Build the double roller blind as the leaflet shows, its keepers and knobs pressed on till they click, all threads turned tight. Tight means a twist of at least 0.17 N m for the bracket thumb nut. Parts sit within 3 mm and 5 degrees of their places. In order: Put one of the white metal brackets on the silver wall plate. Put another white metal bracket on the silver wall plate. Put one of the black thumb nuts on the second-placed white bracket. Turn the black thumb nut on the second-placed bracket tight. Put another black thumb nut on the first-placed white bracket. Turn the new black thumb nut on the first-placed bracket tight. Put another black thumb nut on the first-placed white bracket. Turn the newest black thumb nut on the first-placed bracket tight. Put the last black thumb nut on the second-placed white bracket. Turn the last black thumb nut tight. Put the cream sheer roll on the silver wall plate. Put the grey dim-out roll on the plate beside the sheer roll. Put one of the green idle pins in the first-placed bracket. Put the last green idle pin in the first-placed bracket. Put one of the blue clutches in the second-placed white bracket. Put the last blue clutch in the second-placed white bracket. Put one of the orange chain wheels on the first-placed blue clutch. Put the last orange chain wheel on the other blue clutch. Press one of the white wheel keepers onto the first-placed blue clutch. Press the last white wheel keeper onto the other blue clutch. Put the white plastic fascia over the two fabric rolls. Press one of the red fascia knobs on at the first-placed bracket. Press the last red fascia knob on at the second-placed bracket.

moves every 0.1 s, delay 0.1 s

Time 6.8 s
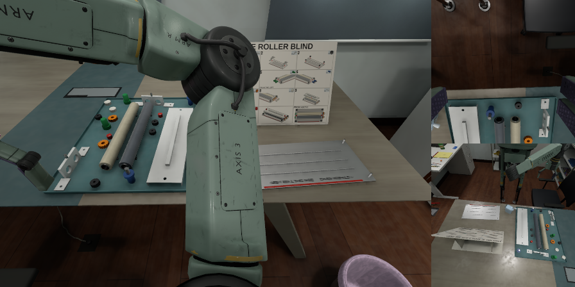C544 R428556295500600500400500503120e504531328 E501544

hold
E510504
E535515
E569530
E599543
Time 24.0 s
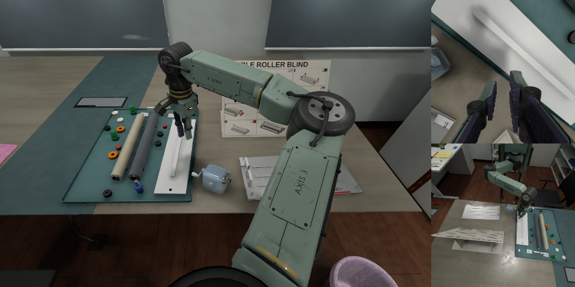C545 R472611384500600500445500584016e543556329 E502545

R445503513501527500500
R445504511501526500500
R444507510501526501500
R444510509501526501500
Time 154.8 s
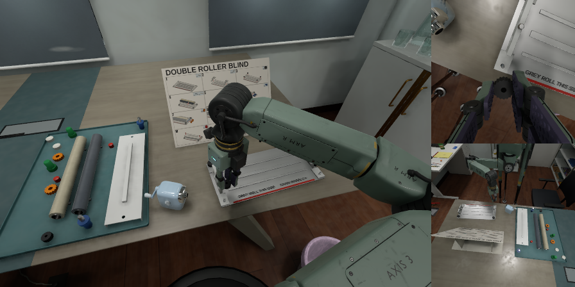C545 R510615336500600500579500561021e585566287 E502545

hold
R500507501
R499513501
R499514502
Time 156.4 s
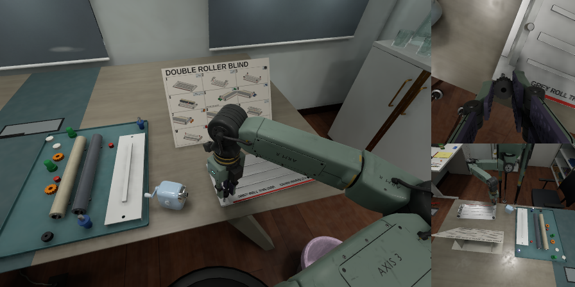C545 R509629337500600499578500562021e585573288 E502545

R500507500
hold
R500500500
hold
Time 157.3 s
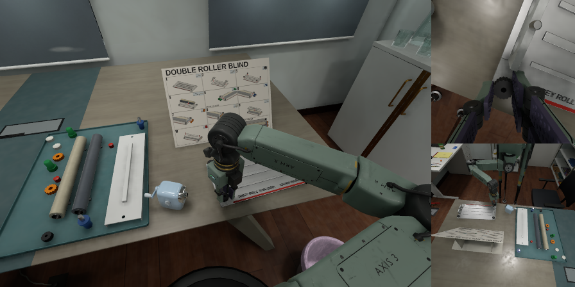C545 R509633336500600500578500562021e585575288 E502545

R500506500
R500505500
R500503500
hold
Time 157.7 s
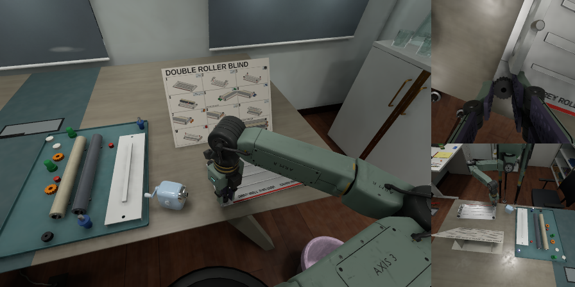C545 R509635337500600500578500562021e585575288 E502545

hold
R501502499500525500500
R501502499500550500500e500503499
R501502499500559500500
R501502499500561500500
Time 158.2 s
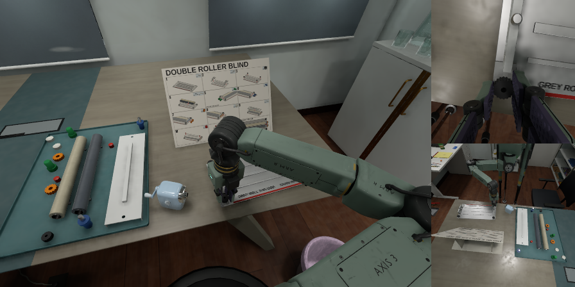C545 R509635337500600500598500521021e585576287 E502545

R501502499500561500500
R501502499499554500510e500501500
R501502499499512500507
R501502499500467500500
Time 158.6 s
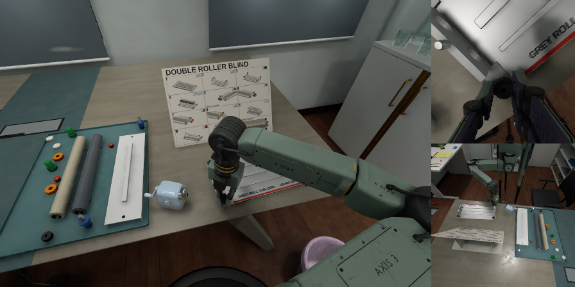C545 R510635336500600500585500448025e586576287 E502545

R500500500500444500500e500501500
R500500500500440499500
R500500500500440499500
R500500500500448500487
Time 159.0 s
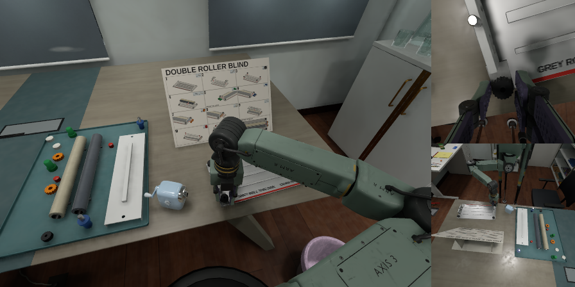C545 R510635336500600500597499523028e585575287 E502545

R500500500500488500500e501503499
R500500500500533500500
R501500500500556500500
R501500500500561500500
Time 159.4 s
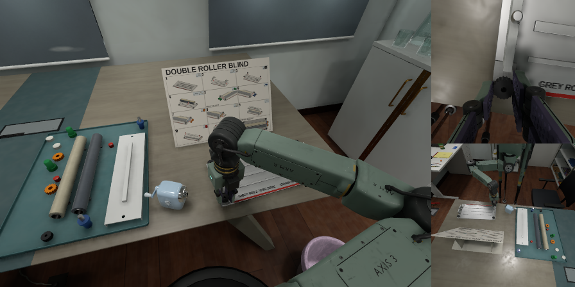C545 R509635336500600500597500522022e586575287 E502545

R501500500500562500500e500500500
R501500501500554500510
R501500500500512500506
R501500500500467500500
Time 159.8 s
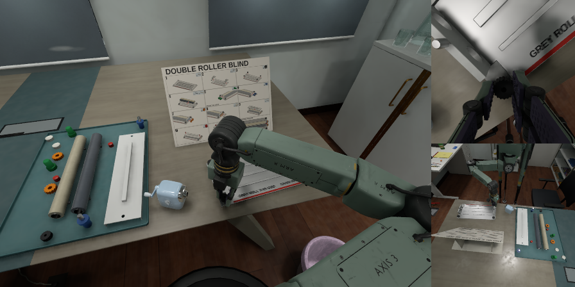C545 R510634336500600500585500448026e586575287 E502545

R500500500500445500500
R500500500500440500500
R499500500500440500500
R500500500500447500487
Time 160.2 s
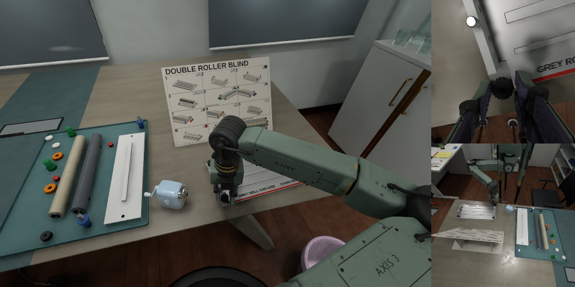C545 R510634336500600500597500523028e586574287 E502545

R500500500500488500500
R500500500500532500500
R500500500500556500500
R500500500500561500500
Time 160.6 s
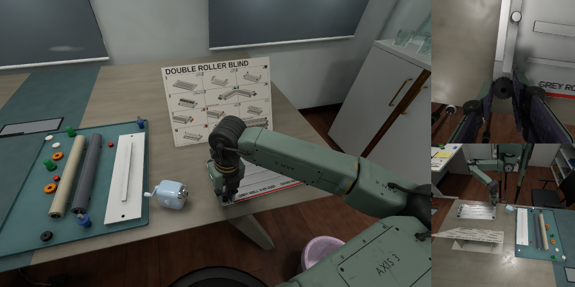C545 R510634336500600500598500521022e586573287 E502545

R500500500500561500500
R500500500500553500510
R500500500500512500507
R501500500500467500500
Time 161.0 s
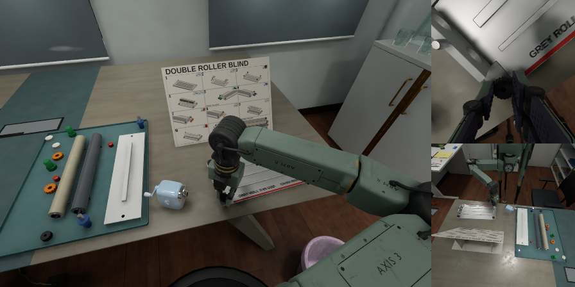C545 R510634336500600500585500448024e586572287 E502545

R500500500500445500500
R500500500500439500500
R500500500500439500500
R500500500500447500487
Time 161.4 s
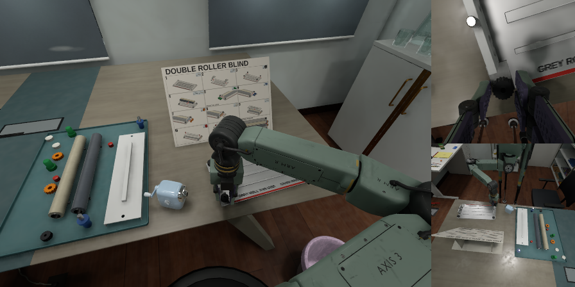C545 R510634336500600500597500524029e586572287 E502545

R500500500500489500500
R500500500500532500500
R500500500500557500500
R500500500500561500500
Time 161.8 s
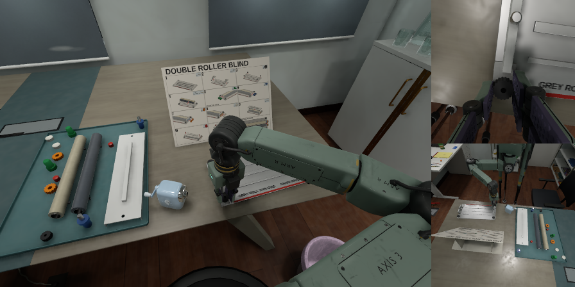C545 R510634336500600500598500521022e586571287 E502545

R500500500500560500500
R500500500500553500510
R500500500500512500506
R500500500500467500500
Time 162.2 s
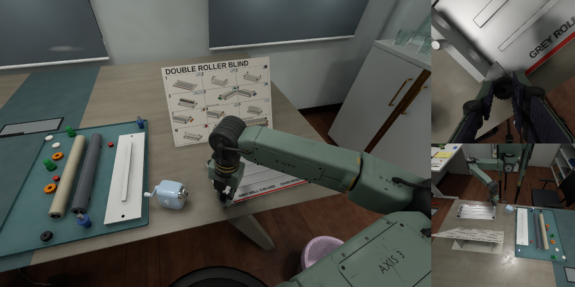C545 R510634336500600500585500447025e585569287 E502545

R500500500500444499500
R500500500500441499500
R500500500500439500500
R500500500500448500488
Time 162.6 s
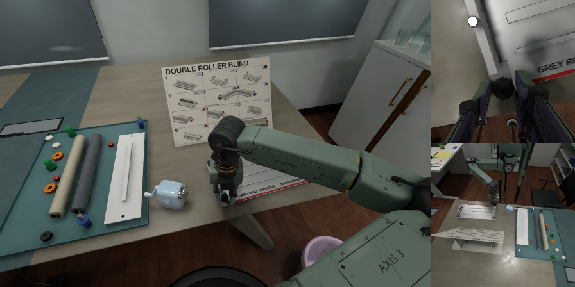C545 R510634336501600500597499522028e585569287 E502545

R500500500500488500500
R500500500500533500500
R501500500500556500500
R501500500500561500500
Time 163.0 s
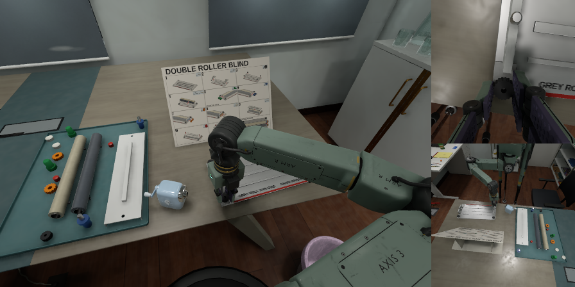C545 R509634336500600500598500522022e585568287 E502545

R501500500500561500500
R501500500500553500510
R500500500500512500507
R500500500500467500500
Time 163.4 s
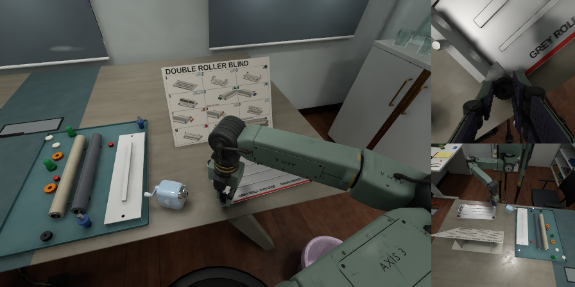C545 R510634336500600500585500447025e585566287 E502545

R500500500500444500500
R500500500500440500500
R500500500500440500500
R500500500500447500487
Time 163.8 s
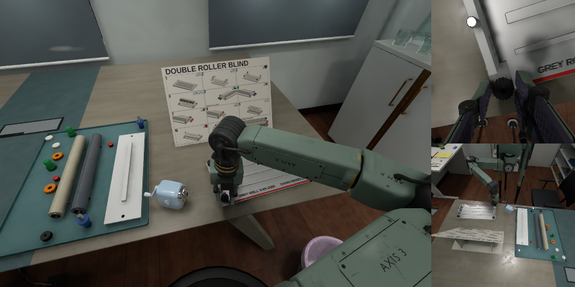C545 R510634336500600500597500523029e585567287 E502545

R500500500500489500500
R500500500500534500500
R500500500500556500500
R500500500500560500500
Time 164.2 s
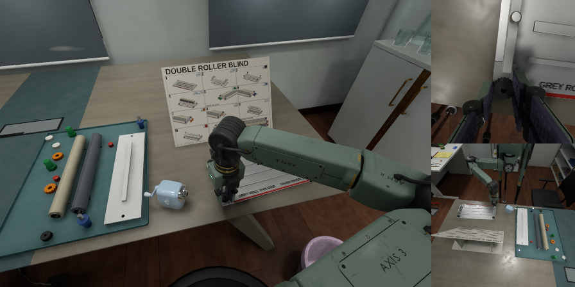C545 R510635336500600500598500521022e585566287 E502545

R500500500500560500500
R501500500500552500510
R501500500500511500507
R500500500500467500500
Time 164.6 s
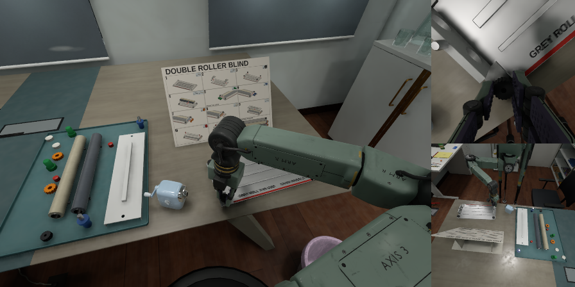C545 R510635336500600500585500447023e585564287 E502545

R500500500500444500500
R500500500500438500500
R500500500500439500500
R500500500500444499500
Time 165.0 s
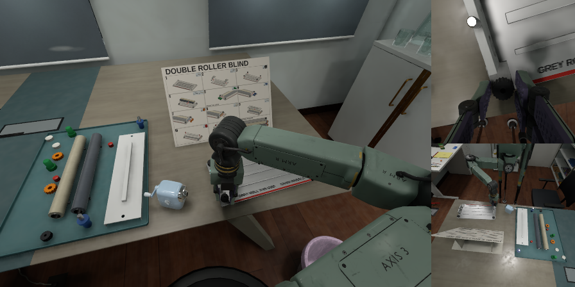C545 R510635336500600500597500523029e585565287 E502545

R500500500500464499500
R500500500500486500500
hold
hold
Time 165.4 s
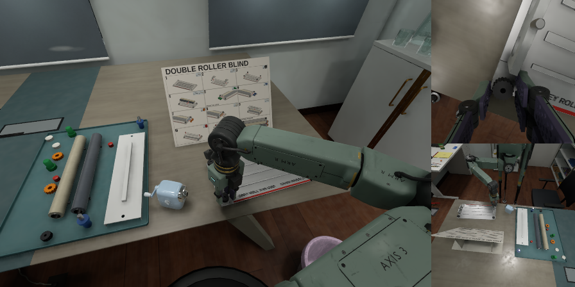C545 R510635336500600500578500562029e585565287 E502545

R500500500500525500487
R500500500500550500500
R500500500500561500500
R500500500500560500500
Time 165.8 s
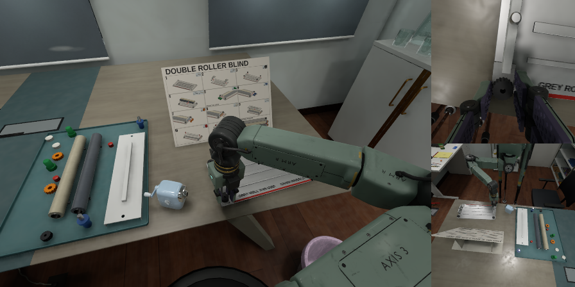C545 R510635336500600500598500521022e585563287 E502545

R500500500500561500500
R500499500500553500506e501498499
R500500500500512500500
R500500500500467500500
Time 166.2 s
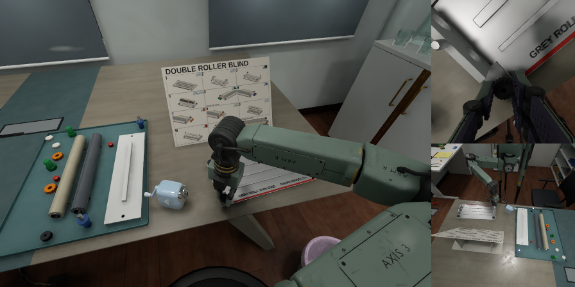C545 R510635336500600500585500447023e585563287 E502545

R500500500500444500500
R500500500500440500500
R500500500500440500500
R500500500500447500487
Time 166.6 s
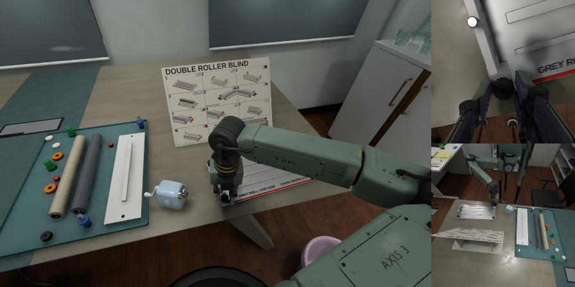C545 R510635336500600500597500523028e585564287 E502545

R500500500500489500500e500503500
R500500499500534500500
R500500500500556500500
R500500500500561500500
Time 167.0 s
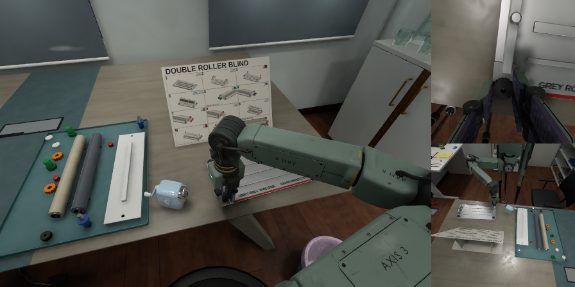C545 R510634336500600500598500521022e585563287 E502545

R500500500500560500500e500496500
R500500500500552500510
R500500500500512500507
R500500499500467500500
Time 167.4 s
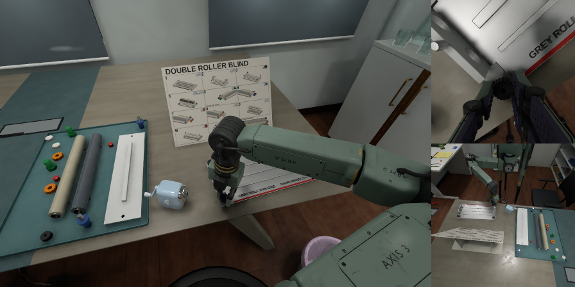C545 R510635336500600500585500448025e585562287 E502545

R500500500500445500500
R500500500500440500500
R500500500500440500500e501509500
R500500500500448500487
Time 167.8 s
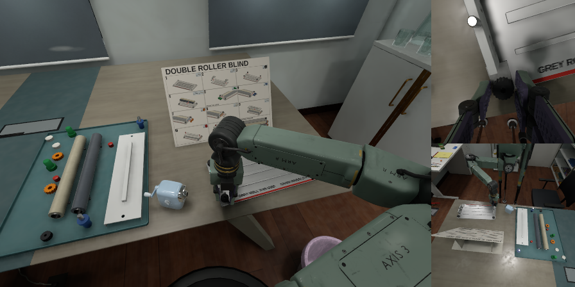C545 R510635336500600500597500524029e585564287 E502545

R500500500500489500500
R500500500500534500500
R500500500500557500500
R500500500500560500500
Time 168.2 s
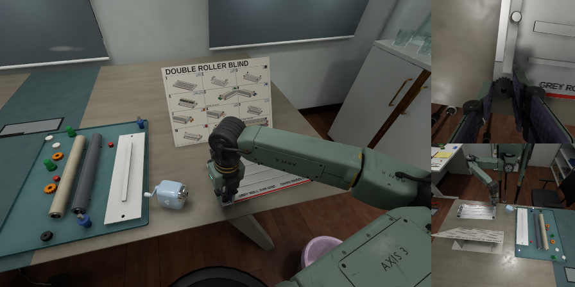C545 R510635336500600500598500521022e585564287 E502545

R500500500500560500500
R500500500500552500510
R500500500500511500507
R500500500500467500500e501507500
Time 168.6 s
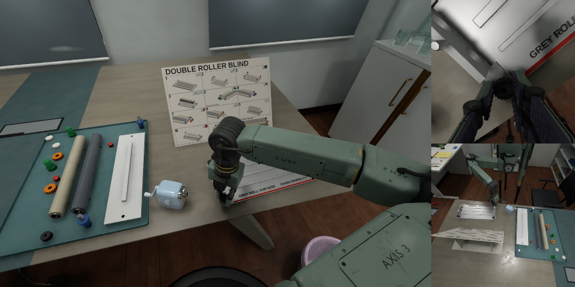C545 R510635336500600500585500447024e585562287 E502545

R500500500500443500500
R501500500500440500500
R500500500500439500500
R500500500500447500487
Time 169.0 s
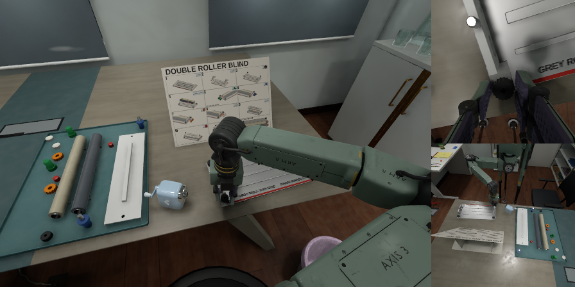C545 R510635336500600500597500523029e585564287 E502545

R500500500500489500500
R500500500500533500500e499500501
R500500500500556500500
R500500500500561500500
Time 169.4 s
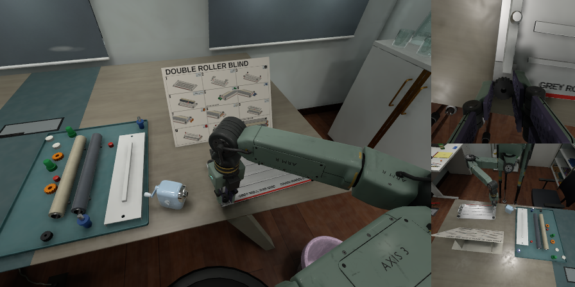C545 R510635336500600500598500522022e585564287 E502545

R500500500500561500500
R500500500500552500510
R500500500500511500507
R500500500500470500500
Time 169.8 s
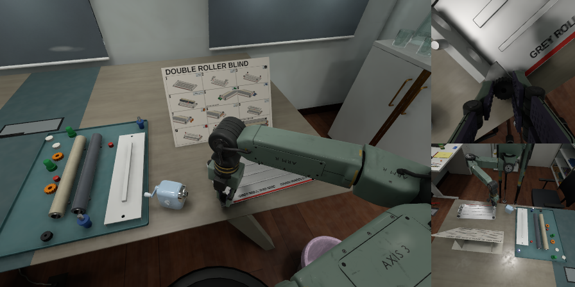C545 R510635336500600500585500448024e585562287 E502545

R500500500500461500500e501507500
R501500500500472500500
R500500500500478500500
R500500500500480500500
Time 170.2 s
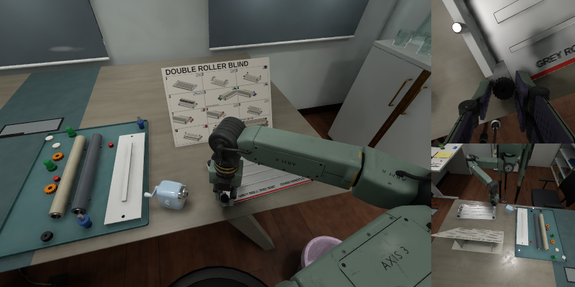C545 R510635336500600500600500493029e585564287 E502545

R500500500500480500500
R500500500500477500500
R500500500500464500500
R500500500500457499487
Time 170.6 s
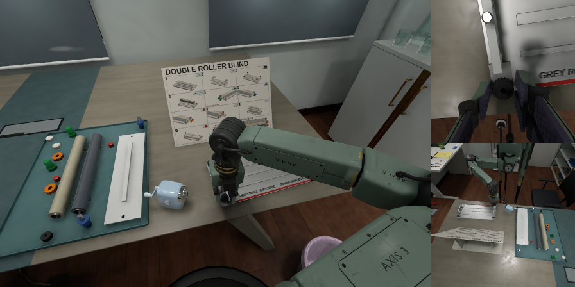C545 R510635336500600500596500526029e585565287 E502545

R500500500500490499500
R500500500500534500500e500500500
R500500500500556501500
R500500500500561500500
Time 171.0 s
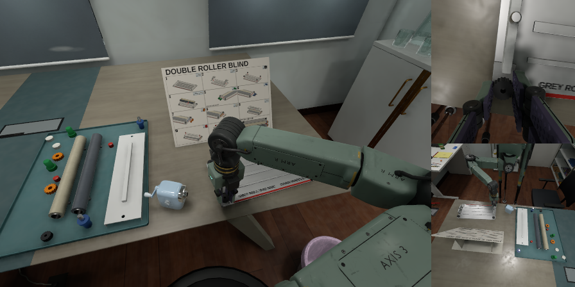C545 R510635336500600500598500521022e585564287 E502545

R500500500500561500500
R500500500500552500510
R500500500500512500506
R500500500500467500500
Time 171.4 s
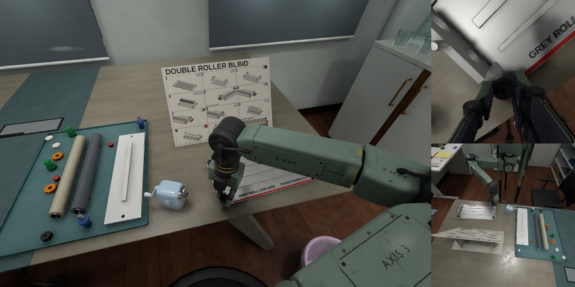C545 R510635336500600500585500447024e584562287 E502545

R500500500500444500500e502508499
R500500500500439500500
R500500500500440500500
R500500500500448500487
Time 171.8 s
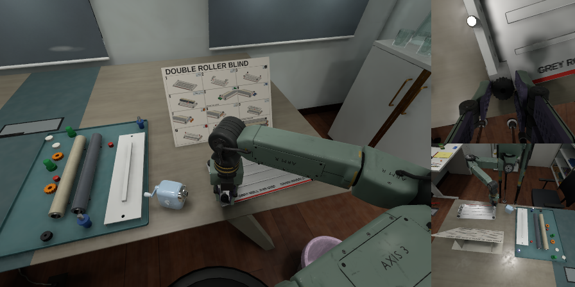C545 R510635336500600500597500523028e585564287 E502545

R500500500500488500500
R500500500500532500500
R500500500500557500500e500498500
R500500500500561500500
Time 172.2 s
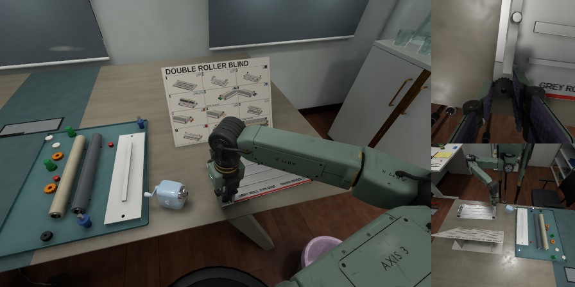C545 R510635336500600500598500521022e585564287 E502545

R500500500500560500500
R500500500500556500510
R500500499500528500507
R500500499500498500500
